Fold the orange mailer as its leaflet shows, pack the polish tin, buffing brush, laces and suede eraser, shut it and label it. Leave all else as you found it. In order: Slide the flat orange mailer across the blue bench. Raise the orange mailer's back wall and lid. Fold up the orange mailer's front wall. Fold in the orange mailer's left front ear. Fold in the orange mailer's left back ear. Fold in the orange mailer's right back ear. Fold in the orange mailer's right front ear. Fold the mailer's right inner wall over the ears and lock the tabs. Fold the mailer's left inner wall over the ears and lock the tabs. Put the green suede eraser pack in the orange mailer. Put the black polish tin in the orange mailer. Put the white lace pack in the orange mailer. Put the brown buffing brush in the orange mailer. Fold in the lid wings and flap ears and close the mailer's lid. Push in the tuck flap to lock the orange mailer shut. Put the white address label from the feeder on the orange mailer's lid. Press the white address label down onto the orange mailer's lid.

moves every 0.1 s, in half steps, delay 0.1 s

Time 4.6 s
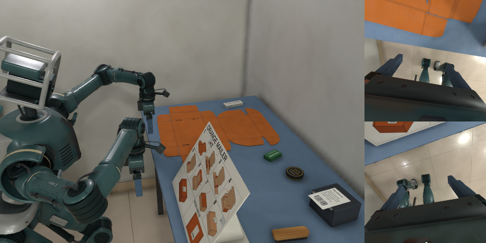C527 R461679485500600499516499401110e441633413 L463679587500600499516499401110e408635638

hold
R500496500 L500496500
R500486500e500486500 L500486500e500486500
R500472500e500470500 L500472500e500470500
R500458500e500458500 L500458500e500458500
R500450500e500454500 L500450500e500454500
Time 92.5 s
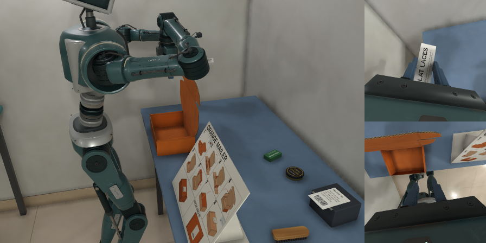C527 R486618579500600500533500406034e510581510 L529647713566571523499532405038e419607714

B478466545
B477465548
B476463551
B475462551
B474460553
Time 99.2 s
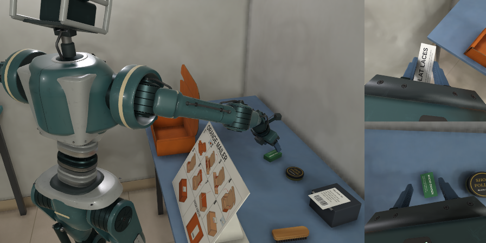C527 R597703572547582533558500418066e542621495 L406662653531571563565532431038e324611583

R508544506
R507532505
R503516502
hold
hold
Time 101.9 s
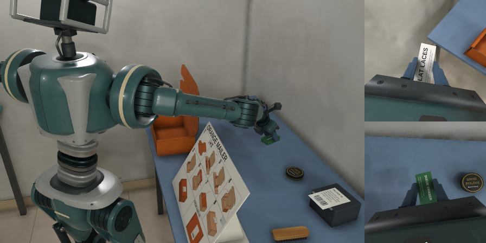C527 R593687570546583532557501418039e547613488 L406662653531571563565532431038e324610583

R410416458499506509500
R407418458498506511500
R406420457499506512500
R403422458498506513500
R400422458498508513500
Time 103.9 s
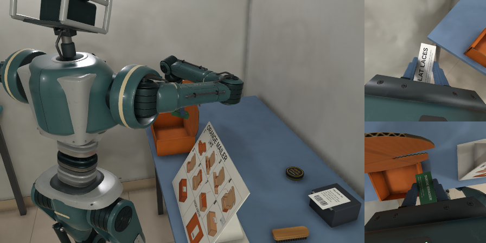C527 R497661578519598507523502403039e535607517 L406662653531571563565532431038e324610583

R488584599498504503500
R492586596498504503500
R498586577499502502500e437532546
R506590555500502500500e446530533
R515588532e463534516
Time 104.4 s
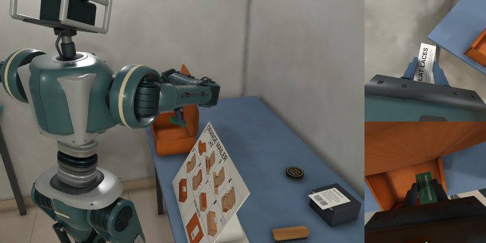C527 R495684600518598503519499402039e518616531 L406662653531571563565532431038e324610583

R515586513502500501500e474538502
R514576505e479532498
R509562501
R504546501
R500538500
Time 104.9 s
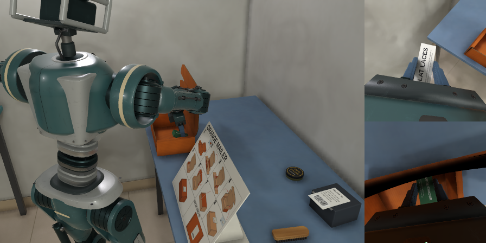C527 R498702601517599503519500402039e513623532 L406662653531571563565532431038e324610583

R502526501
R503520499
R500516500
R500518500
R500524500
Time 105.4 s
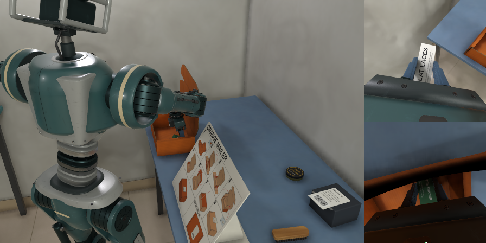C527 R498706601518598504519500402039e510626532 L406661653531571563565532432038e324610583

R501528498
R503528499
hold
hold
hold
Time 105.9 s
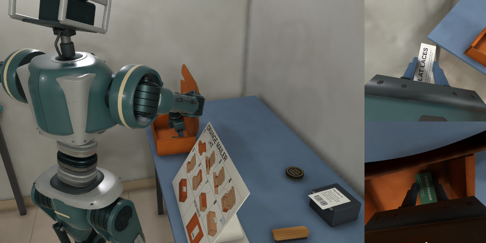C527 R497708602518598504519500402039e508627533 L406662653531571563565532432038e324610583

R502502501500500500500
hold
hold
hold
hold
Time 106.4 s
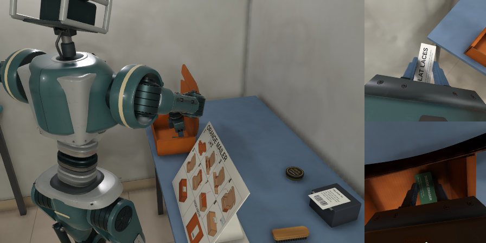C527 R497708602518598504519500402039e509627533 L406662653531571563565532431038e324610583

R500500500
hold
hold
hold
R500500500500500500510
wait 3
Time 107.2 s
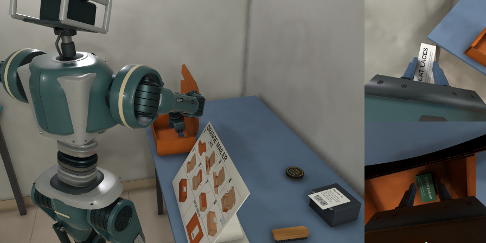C527 R497708602518598504519500402049e509627533 L406662653531571563565532431038e324610583

R500498500
R501486498499500502500
R505472496
R502452497
R497434498
R489422495
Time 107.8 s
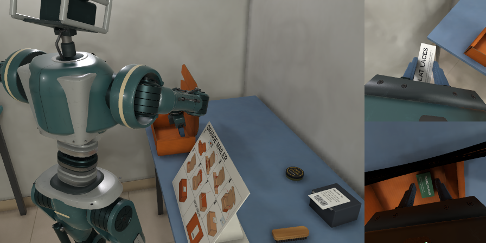C527 R497699601517598503519500402049e513623532 L406662653531571563565532431038e324610583

R484418491500500500540
R485430480500500500540e532466493
R489442463500500500540
R490448437502500501537
R488442414504498501500
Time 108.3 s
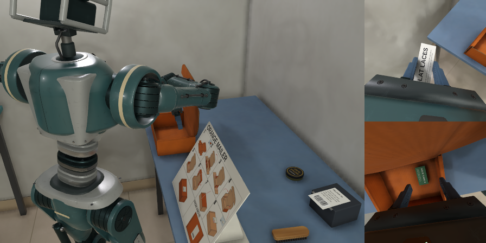C527 R494681593517598505519501402080e524616527 L406662653531571563565532431038e324610583

R490436398504498501500
R494432396503500499500
R502426397503500499500e553470440
R513420400504498501500e552462434
R527414407506498502500e552458424
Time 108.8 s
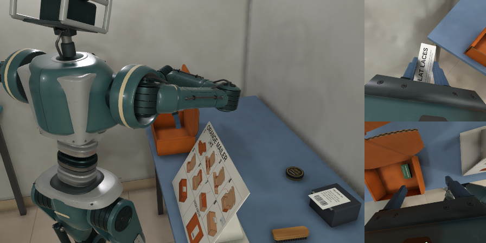C527 R493661567517598511521507402099e539609510 L406662653531571563565532431038e324610583

R539416415504498501500e550456416
R557416427506498499500
R575418440507498500500
R593428457507498500500
R606442469507498500500
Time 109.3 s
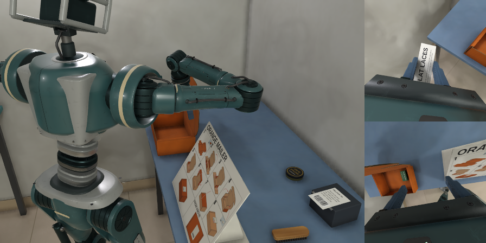C527 R507641550517597517522513403099e549600489 L406662653531571563565532431038e324610583

R620458480506496495500
R628476491503496488500
R633496497500494483500
R633514501498494482500
R630532502499496480500
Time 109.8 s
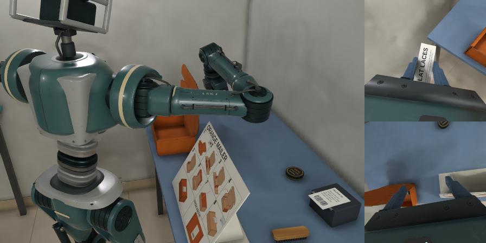C527 R543635546525595521528513405099e550596463 L406662653531571563565532431038e324610583

R625546501501496481500
R618558501500496483500
R614568500500496483500
R608578499500496483500
R603586495501496484500e500508500
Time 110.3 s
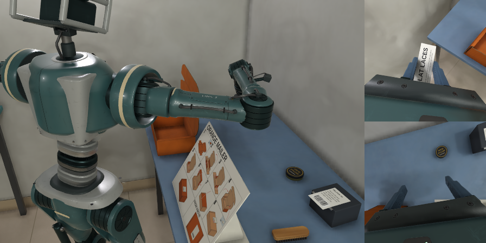C527 R574651545538590521534508406099e549598458 L406662653531571563565532431038e324610583

R597592493500496486500
R591596492500496486500
R580602489499496487500
R576606484501496488500
R573608485501498488500
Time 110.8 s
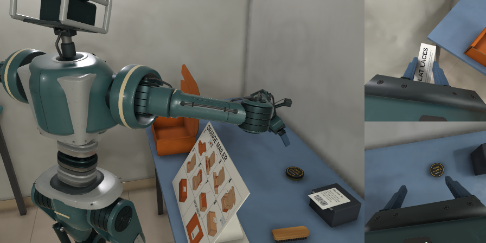C527 R597676541547585522538503408099e549604462 L406662653531571563565532431038e324610583

R569606484500498490500
R554586488501498491500
R538560490500498493500
R519534496
hold
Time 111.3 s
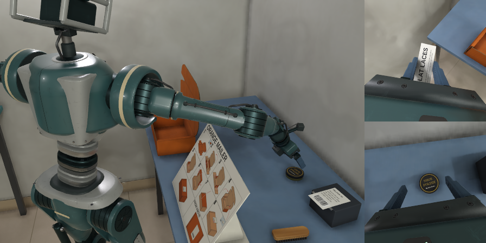C527 R610695538553582522540500408099e548612468 L406662653531571563565532431038e324610583

hold
hold
R501518498
R504536498
R509548501
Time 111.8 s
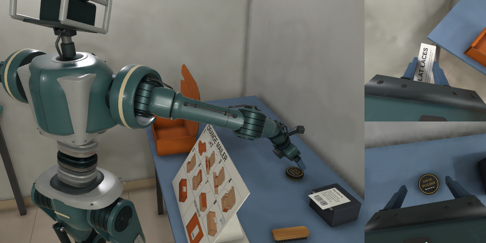C527 R611699538553582522540500408099e548614471 L406662653531571563565532431038e324610583

R513550506e491526538
R511546505
R510536507
R506530502
R506522502
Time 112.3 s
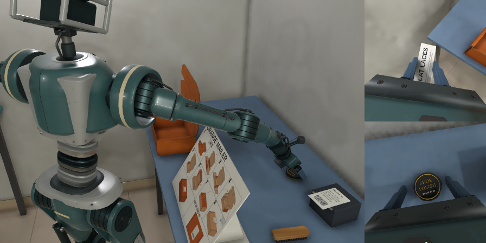C527 R613710539552582523540500408099e545621479 L406662653531571563565532431038e324610583

R504512501
hold
R500500500
R500500500501500498468
hold
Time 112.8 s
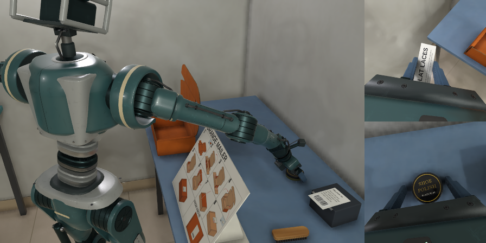C527 R614712539553582523540500408099e544622481 L406662653531571563565532431038e324610583

R500500500500500500500
hold
hold
hold
R500496500
R500480500500500500494
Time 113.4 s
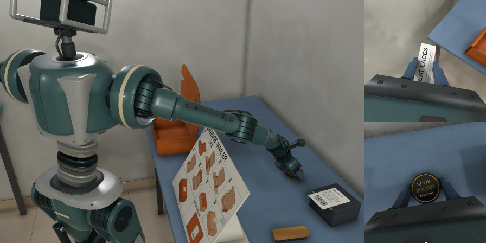C527 R614712539553582523540500408071e545622481 L406662653531571563565532431038e324610583

R501458498
R498438499
R498428499
R500434500
R500448500
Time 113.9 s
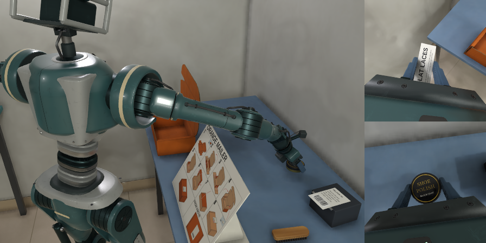C527 R614698539553582523540500408071e548614472 L406662653531571563565532431038e324610583

R499472502
R500490500
R500500500
hold
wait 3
R501500498
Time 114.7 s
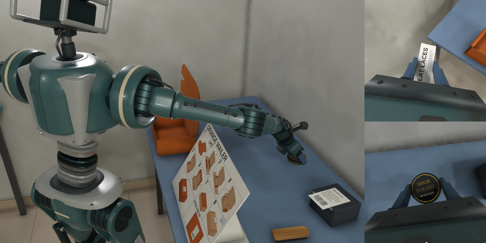C527 R614693539553582523540500408071e548612471 L406662653531571563565532431038e324610583

hold
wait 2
R487480513501500503500
R472456527501502506500
R455430544500502507500e506470499
R443414555500502510500e507464505
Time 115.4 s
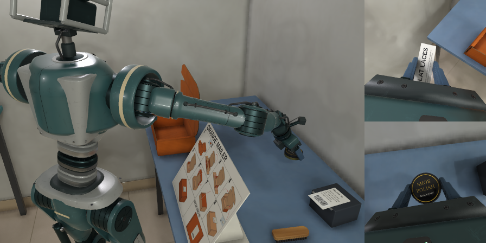C527 R610687542551583523539501408071e549611470 L406662653531571563565532431038e324610583

R435404560500504510500
R433404559499504512500
R427404557501504513500
R422408553501504513500
R418408553501502513500
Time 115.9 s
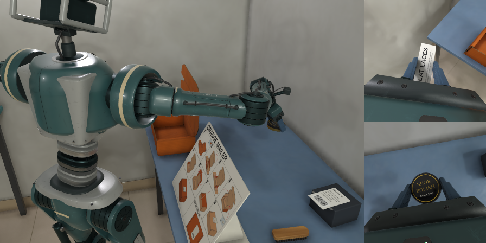C527 R591660559543588521535506406071e550602474 L406662653531571563565532431038e324610583

R416410549501502513500
R411414545499504512500
R408416542499504512500e497472547
R402420540501504513500e496468545
R399422538500504514500
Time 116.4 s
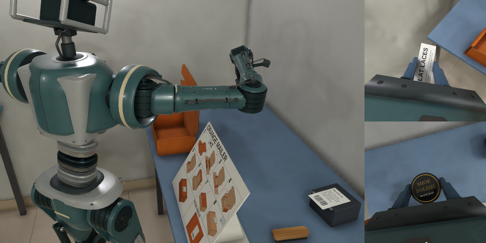C527 R567637571534592521531510405071e550596485 L406662653531571563565532431038e324611583

R394428534500504514500
R391434532500504514500
R386442529500504514500
R383450526500504514500
R377460525499504512500e474478562
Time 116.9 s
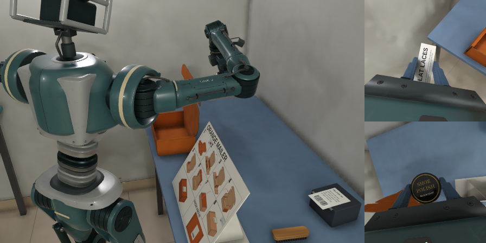C527 R537620580523595520525514404071e546590500 L406662653531571563565532431038e324611583

R373472522496504509500e470468562
R372492521494502505500e463462564
R374510521493502503500e456466567
R380534520492502502500e453480565
R387556520491502503500
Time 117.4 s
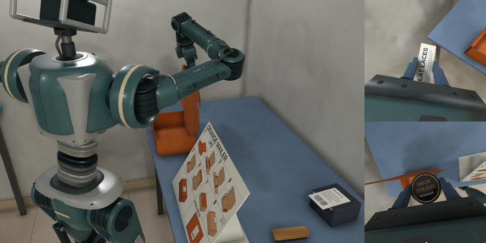C527 R504620586520597514522510403071e536582518 L406662653531571563565532431038e324610583

R403578521492502504500
R419594522493502503500
R435608524494502501500
R448614523496502502500e461552536 Le500498500
R460622523496502502500e462558530
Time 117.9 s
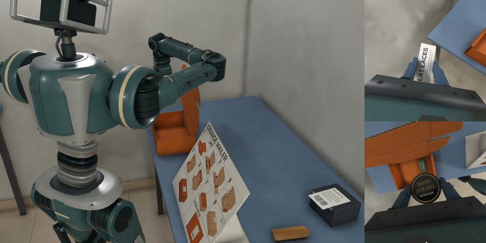C527 R485642591519598508520504402071e526591530 L406662653531571563565532431038e324611583

R471624524496502502500e464558524
R480626525496500502500e464568517
R486626524497500501500e458576515
R489618519497502501500e463562508
R493608514
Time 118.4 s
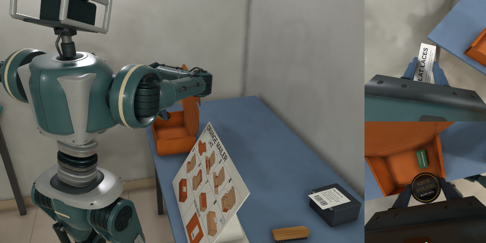C527 R478678598517598503518500402071e513611537 L406662653531571563565532431038e324610583

R499596509
R501592503
R502578501
R503560499
R502546501
